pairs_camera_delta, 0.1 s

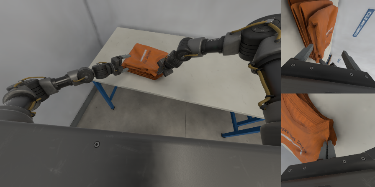R 136 -157 735, -24 14 96, 50 87 0, 3. L -91 -215 695, 68 -42 60, 22 -66 -71, 95. Base. Head 5 60. Camera 644, 0 -50 -87

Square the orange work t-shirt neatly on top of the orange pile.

R: position x=+6 y=-1 z=-1 rotation rx=+0.0 ry=-1.5 rz=-2.6 grip=-3 | L: position x=+0 y=+0 z=+0 | head pan=-0.1 tilt=+0.0
